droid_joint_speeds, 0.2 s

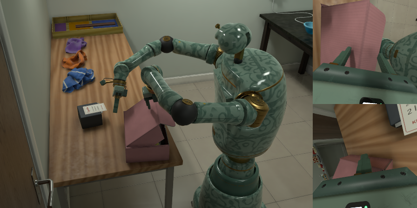R joints 108 27 -116 67 -54 53 -1, 648 -90 126, 17 61 -77, 14 -79 -60, 0. L joints 115 24 -95 99 -88 89 -42, 437 5 220, -17 -31 -93, -98 0 18, 78. Torso joints 279. Base. Camera 530 1281 1083, -5 -83 -56, -100 6 1

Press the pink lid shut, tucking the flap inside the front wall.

[-0.14, -0.55, -0.10, -0.70, 0.13, 0.47, 0.46, 1.00, 0.00, 0.00, 0.00, 0.00, 0.00, 0.00, 0.00, 0.29, 0.000, 0.000, 0.000, 0.00]
